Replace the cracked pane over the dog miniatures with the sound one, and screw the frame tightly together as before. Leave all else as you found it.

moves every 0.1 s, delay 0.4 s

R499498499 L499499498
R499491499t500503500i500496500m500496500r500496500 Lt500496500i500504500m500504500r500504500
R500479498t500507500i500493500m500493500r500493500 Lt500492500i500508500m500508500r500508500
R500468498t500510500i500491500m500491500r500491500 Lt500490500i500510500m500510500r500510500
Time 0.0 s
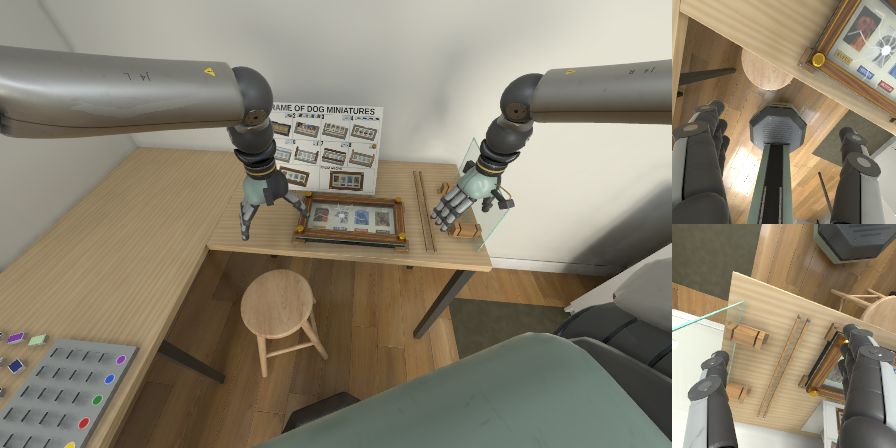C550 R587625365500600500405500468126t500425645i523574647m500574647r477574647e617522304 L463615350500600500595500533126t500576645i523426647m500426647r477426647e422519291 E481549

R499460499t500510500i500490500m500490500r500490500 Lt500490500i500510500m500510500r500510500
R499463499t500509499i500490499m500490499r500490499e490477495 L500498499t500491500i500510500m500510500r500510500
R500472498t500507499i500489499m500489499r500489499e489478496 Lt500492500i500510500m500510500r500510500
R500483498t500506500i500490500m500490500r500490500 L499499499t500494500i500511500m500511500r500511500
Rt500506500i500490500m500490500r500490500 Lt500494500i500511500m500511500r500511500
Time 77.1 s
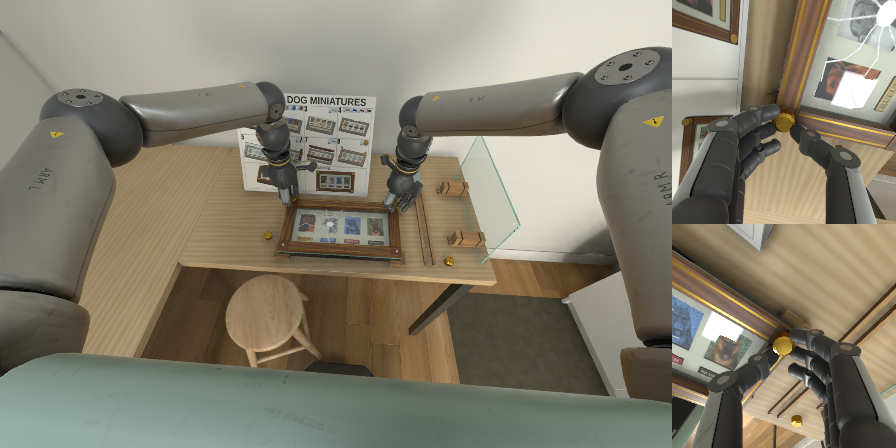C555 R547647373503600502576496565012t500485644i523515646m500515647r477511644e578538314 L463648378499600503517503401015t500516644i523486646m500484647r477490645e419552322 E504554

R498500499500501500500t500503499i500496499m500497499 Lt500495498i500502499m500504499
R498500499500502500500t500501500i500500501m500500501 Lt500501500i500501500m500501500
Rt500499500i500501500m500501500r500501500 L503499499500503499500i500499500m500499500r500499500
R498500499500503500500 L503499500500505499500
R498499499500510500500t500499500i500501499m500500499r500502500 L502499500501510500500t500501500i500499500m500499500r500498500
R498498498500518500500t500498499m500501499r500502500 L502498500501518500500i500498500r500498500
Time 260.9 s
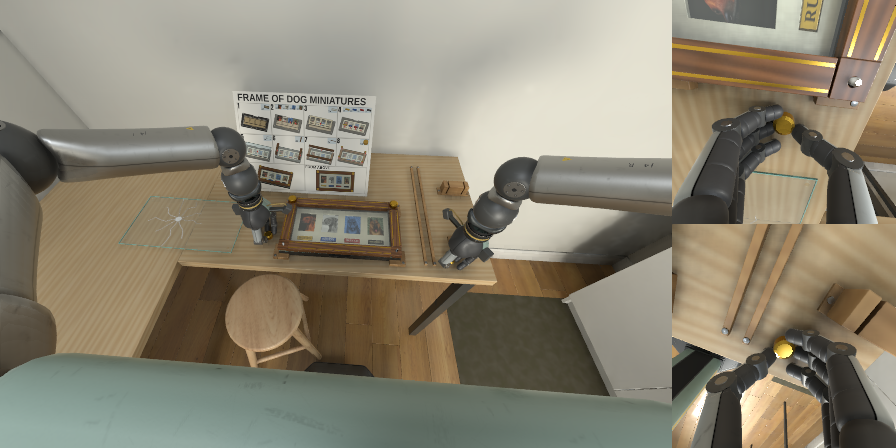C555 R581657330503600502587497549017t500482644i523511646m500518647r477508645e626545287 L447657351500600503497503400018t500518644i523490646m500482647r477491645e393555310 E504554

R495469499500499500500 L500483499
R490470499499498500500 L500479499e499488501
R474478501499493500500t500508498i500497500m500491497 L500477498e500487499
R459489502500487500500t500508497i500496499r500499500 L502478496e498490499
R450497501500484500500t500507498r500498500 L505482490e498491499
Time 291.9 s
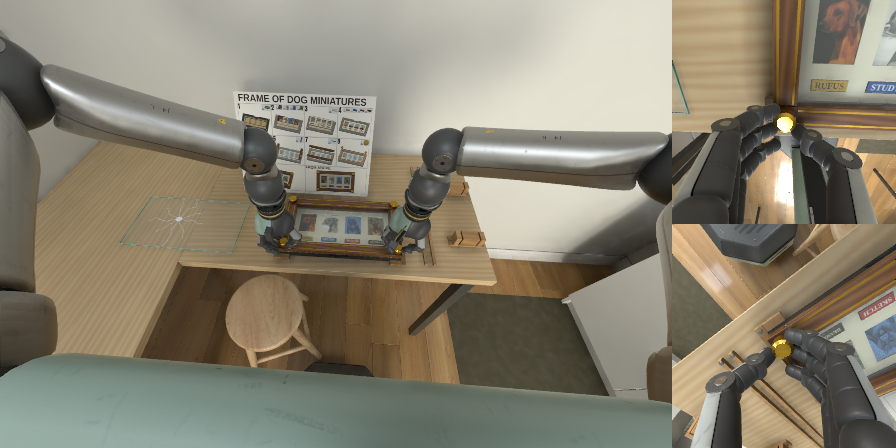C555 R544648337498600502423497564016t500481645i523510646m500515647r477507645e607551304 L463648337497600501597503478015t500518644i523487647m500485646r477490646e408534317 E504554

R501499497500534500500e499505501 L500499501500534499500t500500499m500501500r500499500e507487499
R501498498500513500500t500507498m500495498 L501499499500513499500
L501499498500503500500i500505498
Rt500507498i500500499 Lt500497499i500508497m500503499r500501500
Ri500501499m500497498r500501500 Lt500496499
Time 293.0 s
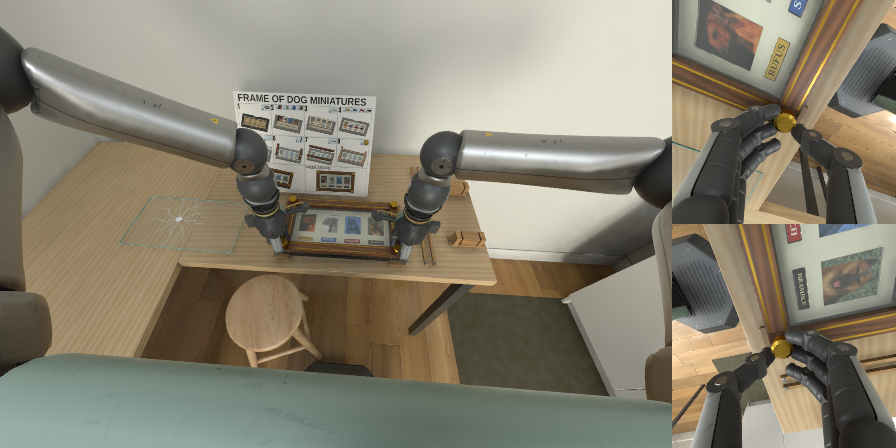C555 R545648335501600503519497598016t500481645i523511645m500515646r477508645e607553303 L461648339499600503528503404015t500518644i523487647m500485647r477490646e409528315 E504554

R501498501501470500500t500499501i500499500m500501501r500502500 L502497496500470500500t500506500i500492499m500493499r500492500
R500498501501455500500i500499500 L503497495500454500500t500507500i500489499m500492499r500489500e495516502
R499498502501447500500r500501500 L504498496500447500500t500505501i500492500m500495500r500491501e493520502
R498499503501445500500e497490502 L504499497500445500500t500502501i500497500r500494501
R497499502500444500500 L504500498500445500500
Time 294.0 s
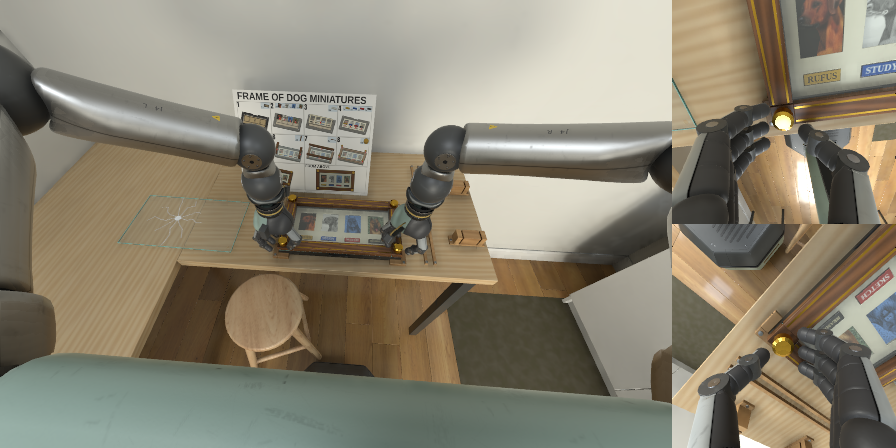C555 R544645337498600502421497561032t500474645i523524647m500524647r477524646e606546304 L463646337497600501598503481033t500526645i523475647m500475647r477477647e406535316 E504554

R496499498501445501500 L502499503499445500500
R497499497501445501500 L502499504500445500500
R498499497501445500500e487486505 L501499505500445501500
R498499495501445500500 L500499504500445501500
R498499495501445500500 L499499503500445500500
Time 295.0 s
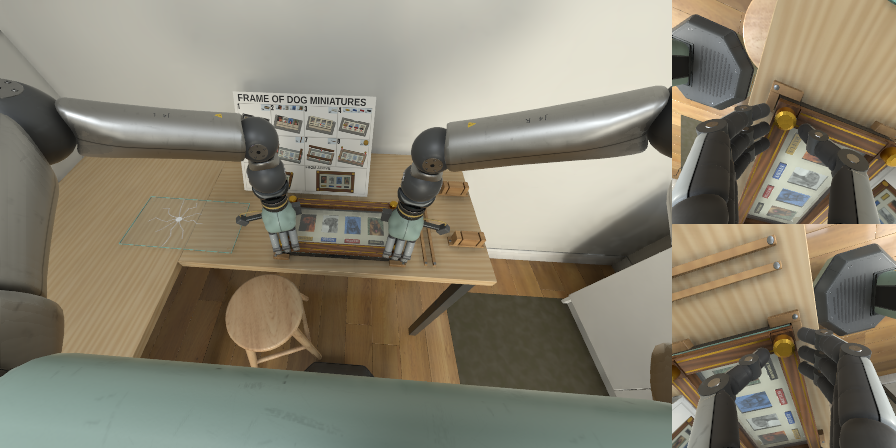C555 R541647336500600497487497401032t500474645i523524647m500524647r477524646e597536307 L466647340501600497467504594032t500526645i523475647m500476647r477476647e403547316 E504554

R503498497501445501500e501501500 L495499499500444500500
R504500497501445500500e501502500 L495500498500445500500e497499498
R504500498501444500500e503502499 L495499497500445500500e498496499
R504499499501445501500e504500498 L496499497500445500500e498502499
R504499499501445501500e505503498 L497500496500444500500e500500500
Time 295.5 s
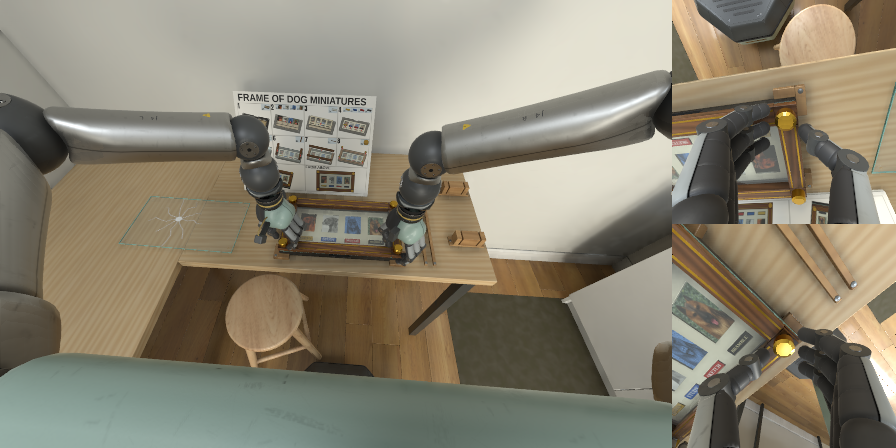C555 R542647334502600498579497439032t500474645i523524647m500524647r477524646e594531308 L464647342503600499402504518032t500526645i523475647m500476647r477476647e399549314 E504554

R504500501501445500500e504503499 L498500495500445500500e502497501
R503501501501445500500e499498500 L499500494500445500500e502502500
R502501501501447501500 L499501494499447500500e501508501
R501500500500464501500 L499501496499464500500e501506502
R501500499500486500500 L500500498500486500500
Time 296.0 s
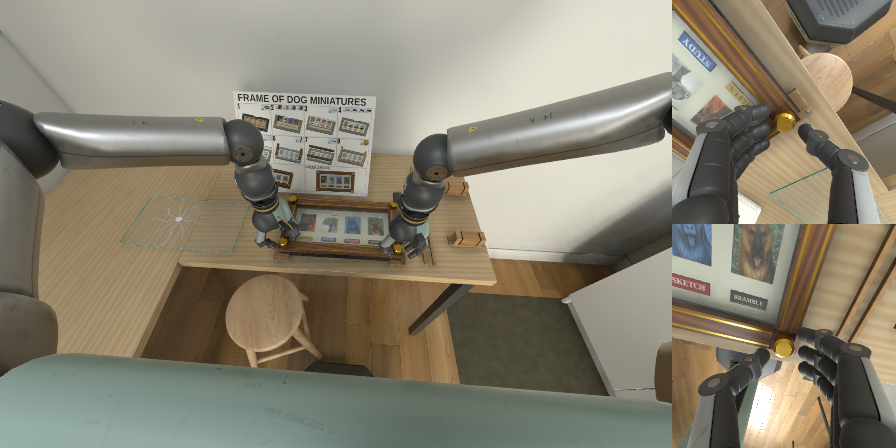C555 R544647334503600501592497538032t500474645i523524647m500524647r477524646e597531307 L461647341502600503435503424032t500526645i523475647m500476647r477476647e397549313 E504554

hold
hold
Rt500501500i500499500m500499500r500499500 Lt500498500i500501500m500501500r500501500
Rt500504500i500495500m500495500r500496500 Lt500494500i500505500m500504500r500505500
R500499499500501500500t500505500m500495500r500495500 L500499499500501500500m500505500
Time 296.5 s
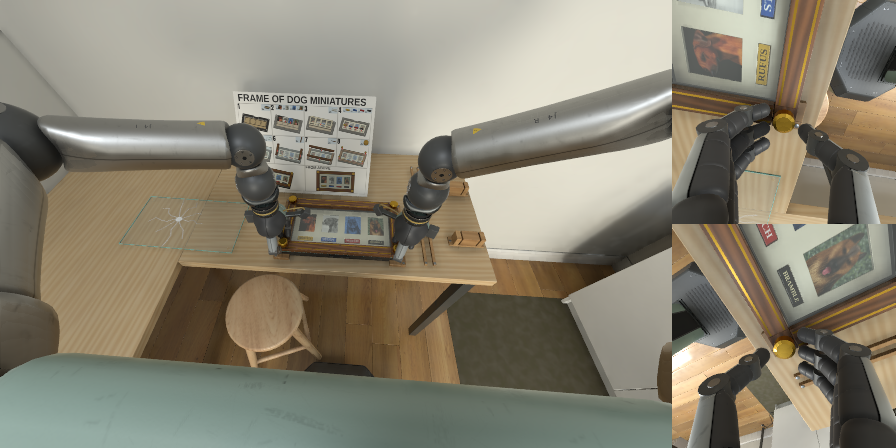C555 R545647335501600502542497591032t500474645i523524647m500524647r477524646e596529306 L461648339500600503504503400032t500526645i523475647m500476647r477476647e397551313 E504554

R500499499500502500500i500495500m500495500 L500499499500502500500t500494500i500505500m500505500r500505500
R500499499500502500500t500505500i500495500m500495500r500495500 Lt500494500i500505500m500505500r500505500
R500499499500503500500t500505500i500495500m500495500r500495500 L500499500500503500500i500505500m500505500r500505500
R500499499500509500500t500505500m500499500 L500499500501509500500t500497499i500501500m500501500r500501500
R499499498500518500500t500502499i500500499m500498499r500500499 L501499500501518500500t500495498i500501499m500502499r500501499
R498500498500533500500t500505498i500499499m500496498r500500499 L501499502500533500500
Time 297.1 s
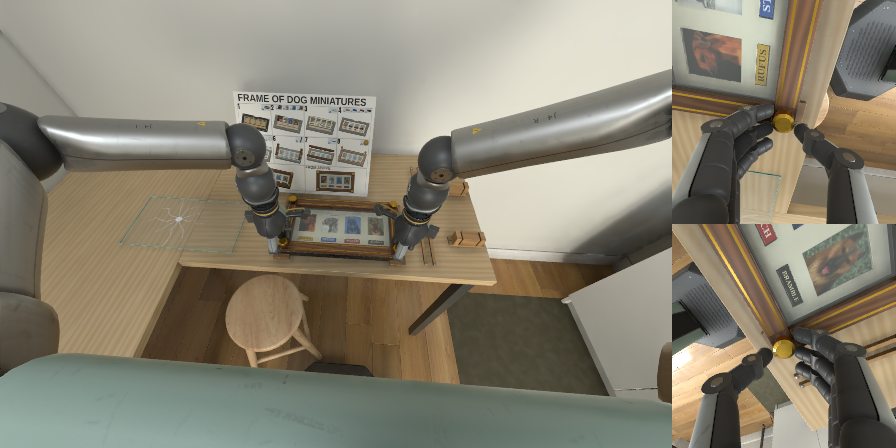C555 R545647335501600502543497590024t500478645i523519647m500520647r477520646e596529306 L461648339500600503502503400023t500520645i523480647m500480647r477481647e397551313 E504554

R498500497499547499500t500508497i500497499m500493498r500498499 L502499504500548500500t500495498i500502499m500504499r500502499e504492502
R497499498499553499500t500508497i500497499m500494498r500497499 L503499504500553500500t500494498i500502500r500502500
R497499499500555500500t500508497i500497499m500494498 L504498504500555500500t500493498i500503500m500505499r500503500
R497499500500555500500 L505499502500555499500t500492497i500503499r500503499
R497499501499556499500t500509497i500496499m500492498r500497500 L506499502501556499500t500491497i500503499m500506498e507491503
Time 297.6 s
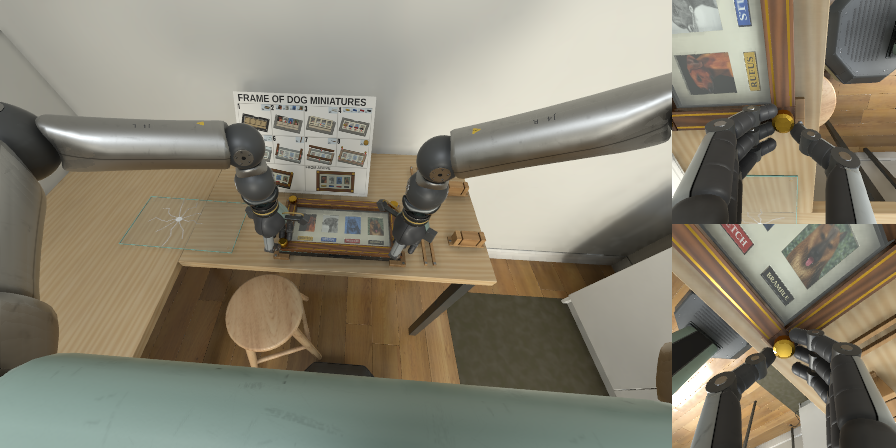C555 R545647334502600502568497573018t500482645i523515646m500518647r477516646e597532307 L461648340501600503472503404017t500516645i523484646m500482647r477485646e397550313 E504554

R498499502499556499500e499510502 L506499500501555500500r500502499e509489504
R499498502500555499500i500496499m500491498 L507498499500555500500t500490496i500503499m500506498e510491505
R499499503500555499500i500496499 L507499498500556500500e511491505
R500499503499555500500m500491497 L507499497500555500500t500491497e511491505
R501498503500555500500t500509497i500495499r500499500 L506498495500555500500m500505498e513491505
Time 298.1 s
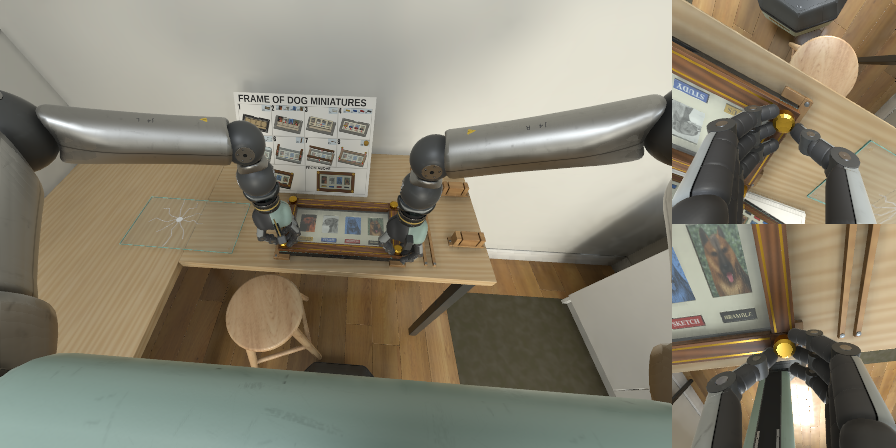C555 R543648333503600499598497479015t500484644i523514646m500517647r477513645e599539307 L462648342503600501403503475015t500516645i523485646m500483647r477488645e399546314 E504554

R502499503500556499500 L505499494500555500500e511488504
R502499503499556499500 L504499493500555500500t500492497i500502499
R503498503499556500500t500507497 L504499493500556500500
R504499502499555500500t500506498i500496499m500493498r500501500e503500498 L502499493500555500500r500499501
R504499501499555499500t500505498e503498499 L501498492500555500500t500493498m500504499
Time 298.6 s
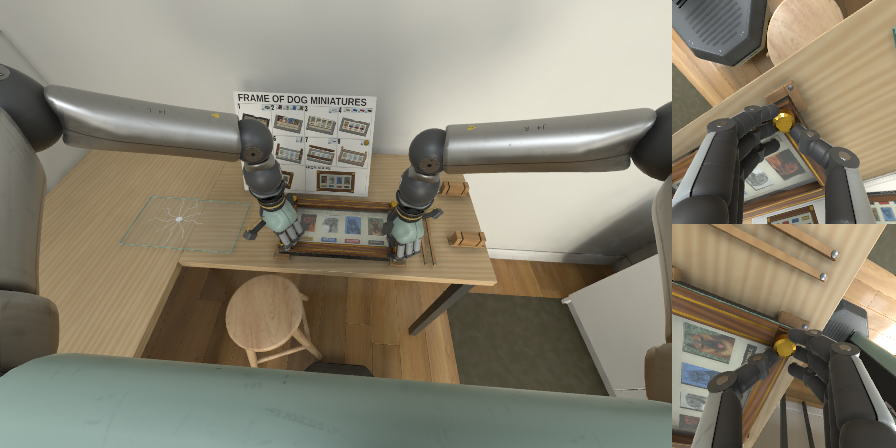C555 R541648335500600497531497405015t500484644i523513646m500517647r477510645e601544307 L465648341502600498430503571015t500516645i523486646m500484647r477489645e405540316 E504554

R504499501499555499500t500504499i500497499m500494498r500502501e504504498 L500499492500555500500t500493497i500503499e505495501
R504499500499554500500m500492498e506509497 L498499493500555500500i500505499r500501500e501500500
R504498500500554499500t500503499e506510496 L496499495500555500500e501498500
R504499499500555499500m500494498r500501500e504503498 L496499495500555500500t500495499e499501500
R504499498499556500500t500502499i500498499m500495498r500501500e503498498 L495499496501555500500r500499500e498500499
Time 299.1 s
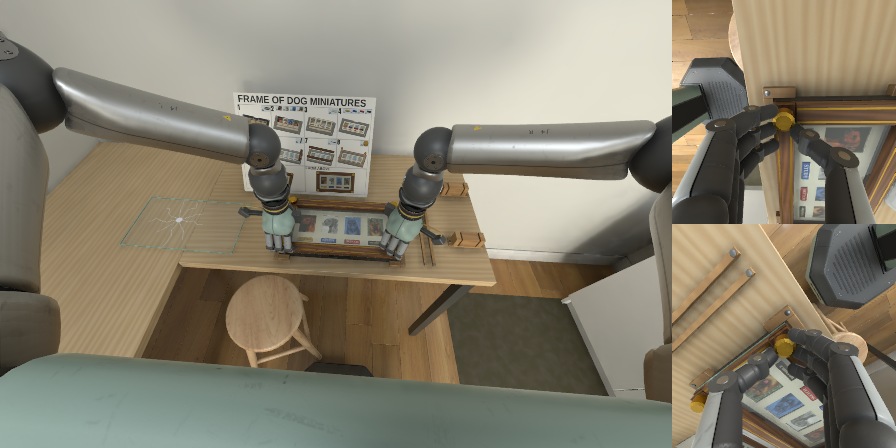C555 R542648337498600498432497426015t500484644i523514647m500517647r477510645e603548306 L466648339499600497527503596013t500515645i523484646m500484646r477488646e410535317 E504554

R503498498499556500500r500502500e503502498 L495499498501555500500t500496499i500503499m500502499e496503499
R503499497499555500500i500499499e504504498 L495499499500555500500t500497499e496502499
R502499497499554500500t500504499i500498499m500494498r500501500e500497500 L495499500500555500500t500498499r500498500e494503498
R502499496499555500500t500506498i500497499r500498500 L496499501500555500500t500499500i500502500m500501500e494503498
R501498496500556500500t500508497m500493497r500497499 L496499502500555500500
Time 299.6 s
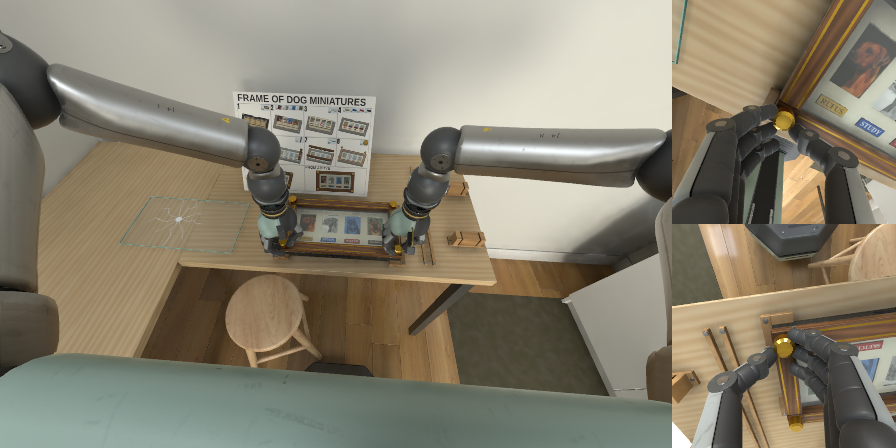C555 R544648337497600501402497521015t500483645i523513646m500517647r477512646e606550304 L464648337497600499597503525013t500515645i523484646m500485646r477489646e409533317 E504554

R500498496500556500500t500507498m500494498r500498500e499508502 L497499503500556500500i500504499
R499499497499551500500t500508498i500497499e495496503 L498499503500551500500e508482499
R499499498500531500500 L499499502500532499500i500503499e511483500
R499498499500511500500t500507497i500498499 Lt500499499i500502499
Rt500506498i500499500m500496499r500501500
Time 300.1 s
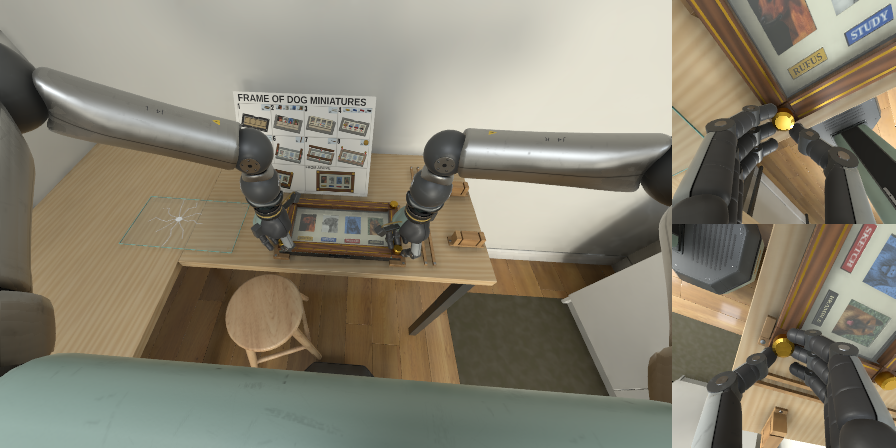C555 R545648336499600503470497595015t500483645i523513646m500516647r477512646e608552303 L461648337497600502570503429014t500515645i523483647m500483647r477487646e406534316 E504554

Rt500504499i500499500 Lm500501500r500499501
Rt500503499i500499500m500497499 Lt500499500
Rt500501500i500499500m500499500 Li500501500r500501500
R500499501501499500500t500500499i500500499m500500499 L501499499500499500500t500500501i500499500m500500499r500501499
R500499501501498500500i500501500m500501500 L501499499500498500500t500501500m500499500r500500499
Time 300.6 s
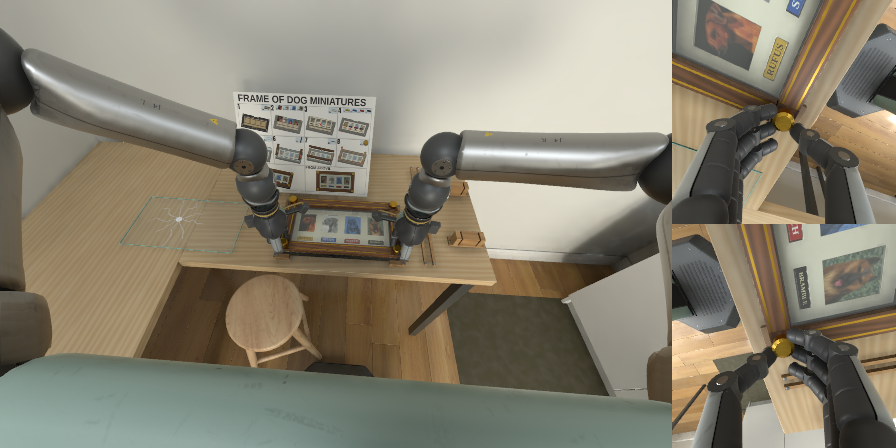C555 R545648335501600502519498598015t500483645i523513646m500516647r477512646e607551304 L460648338499600503528503404015t500516645i523483647m500483647r477486646e408528315 E504554

R500499500500496500500t500500499i500502500r500501500 L501499499501496500500i500499500r500498500
R500498500500490500500t500500499i500502500m500502500r500502500 L501499498501490500500t500502499i500498500m500499500
R500498501500482500500t500498500i500504500m500504500r500504500 L501498498500482500500t500504500i500496500m500497500r500496500
R499498501501467500500t500494500i500508500m500506500r500508500e499491501 L502497497499467500500t500509499i500493500m500493499r500493500
R499497502501453500500t500492500i500509501m500506500r500509501 L503498495499453500500t500508500r500492501e495517502
R499498502500446500500t500494500 L504499495500446500500t500505500i500497500m500496500e496522503
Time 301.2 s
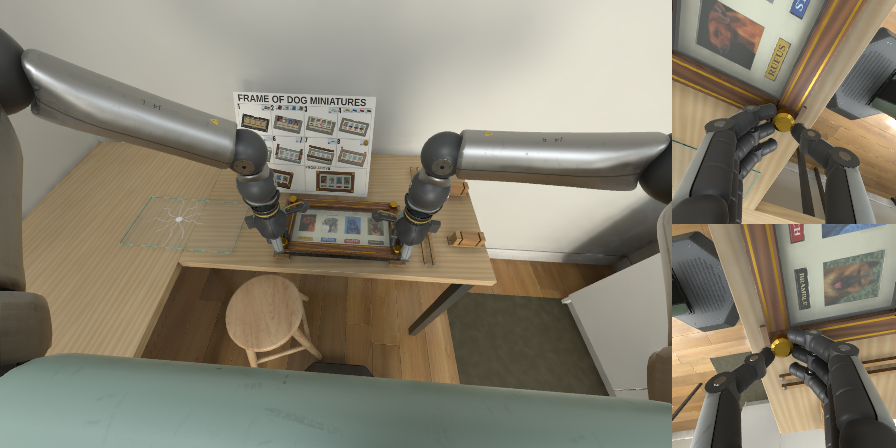C555 R545648335501600503514497599019t500480645i523514646m500517647r477513646e607551304 L461648338499600503532504405018t500517645i523482647m500482647r477485646e408528315 E504554

R498499502500445501500t500498500r500505501 L504499497500445500500m500499500
R498499501501445501500t500501500 L504499498500446500500
R498499501501445501500e493491503 L505499499500445501500m500501500
R497499500501445500500 L505499500500445501500
R496499500501445500500 L505500501500445500500
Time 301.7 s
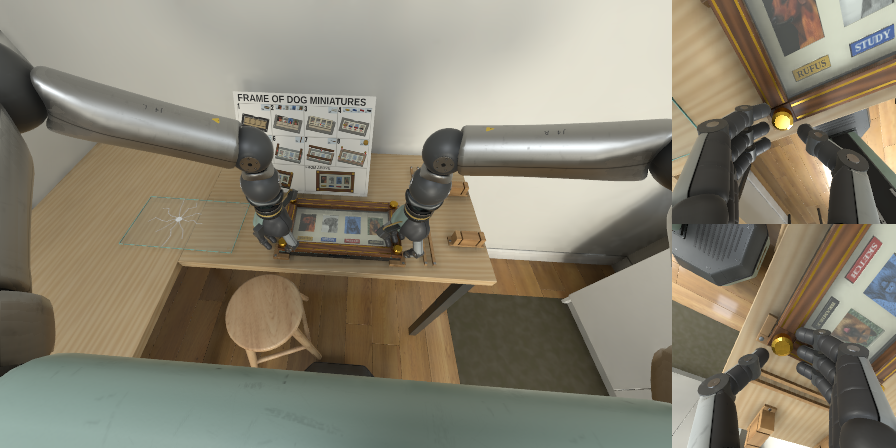C555 R545647337499600502440498580033t500473645i523523647m500523647r477522647e606546304 L462647337497600501590503456032t500525645i523476647m500475646r477477647e406534316 E504554

R496500499501445500500e489490505 L504500502500444500500e502505502
R496500498501445501500e488488505 L503499502500445500500e502502501
R496499498501445501500e489488504 L503498503500446500500
R497499497501445500500e489489504 L501499503500445500500
R498499496501445500500 L500500504500445500500
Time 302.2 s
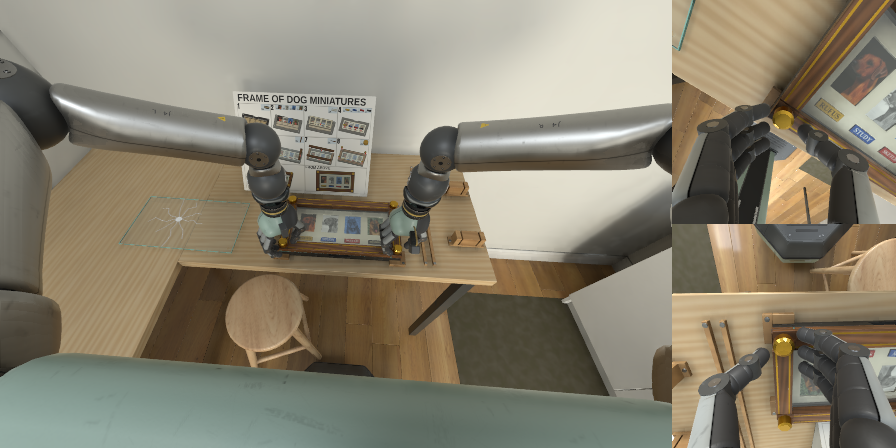C555 R543647337498600499403497478032t500474645i523523647m500524647r477524647e602540306 L465647337497600498577503564032t500525645i523476647m500476646r477477647e406541317 E504554

R497499495501445501500e488488503 L500500504500446500500
R499499495500445501500e488489503 L499499504500444500500
R500499496501446500500e495497502 L498499504500445500500
R500499496501445501500e495499502 L497499502500446500500
R501500495501445501500e498501501 L497499502500445500500
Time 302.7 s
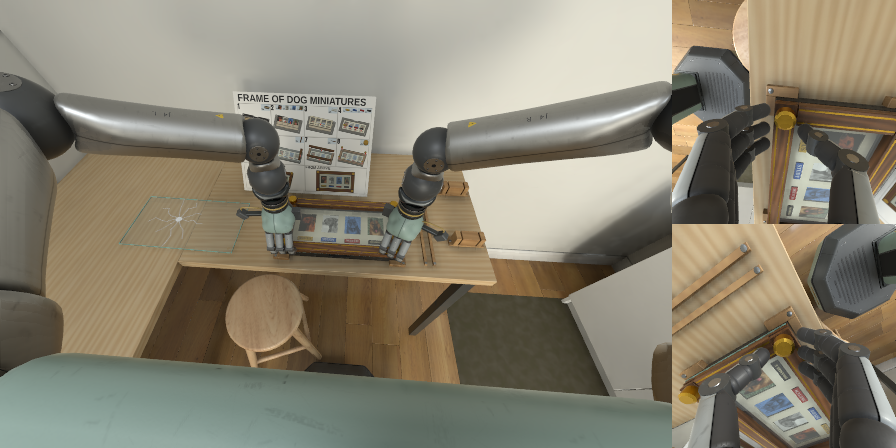C555 R542647336499600497461497408032t500474645i523523647m500524647r477524647e597535307 L466647340500600497494503600032t500525645i523476647m500476646r477477647e405544317 E504554

R502499496501446500500e498500501 L496499501500445500500e494505497
R503499496501445500500e501501500 L495499500500445500500e495501498
R503499497501444501500e502499499 L495499499500445500500e496500499
R503500497501445501500e503501499 L495499498500445500500e497497498
R504499498501445501500e503501499 L496499497500445500500e497499498
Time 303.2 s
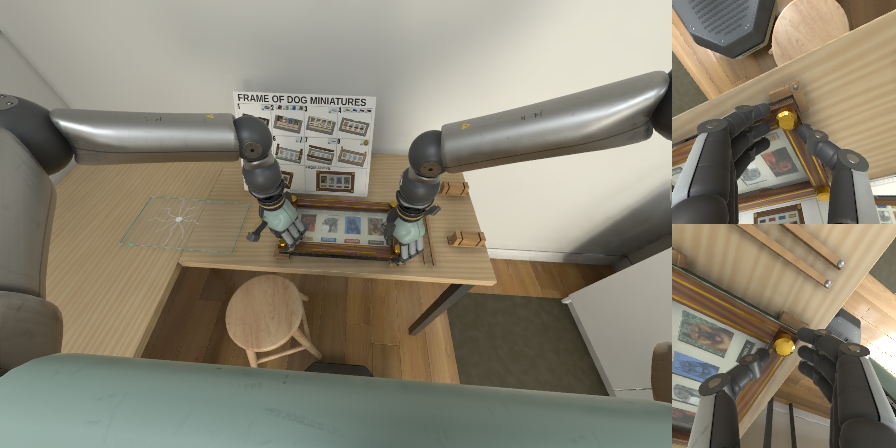C555 R542647334502600497568497426032t500474645i523523647m500524647r477524647e594531308 L464647342503600499406503535032t500525645i523476647m500476646r477477647e400550314 E504554

R504499499501445500500e505503499 L496499497500445500500e497504498
R504500500501445500500e505503499 L497500496499445500500e500498499
R503501500501445501500 L498501495500445500500e500498501
R503501501501446501500 L499501494500445500500e500502501
R503501501501449501500 L499501494500448500500
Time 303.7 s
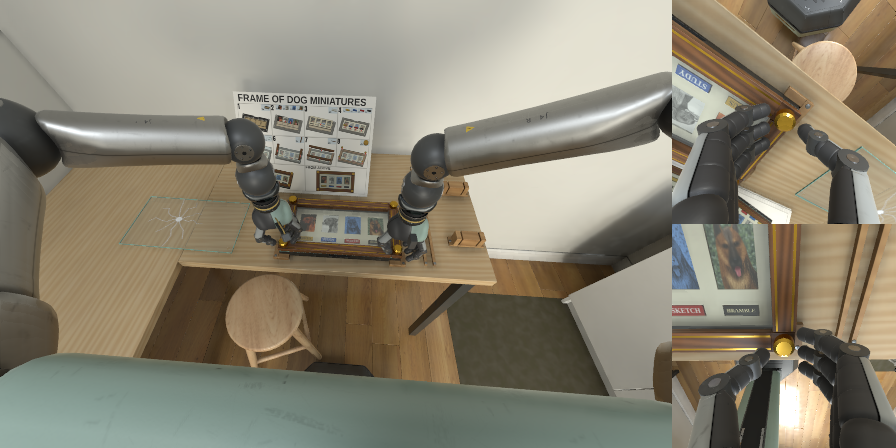C555 R544647334503600500597497522032t500474645i523523647m500524647r477524647e596532307 L461647341502600502423503436032t500525645i523476647m500476646r477477647e397550313 E504554

R501500500501467500500 L500500496500468500500
L500500498500489500500
hold
L500499499
Rt500502500i500498500m500497500r500498500 Lt500498500i500502500m500501500r500502500
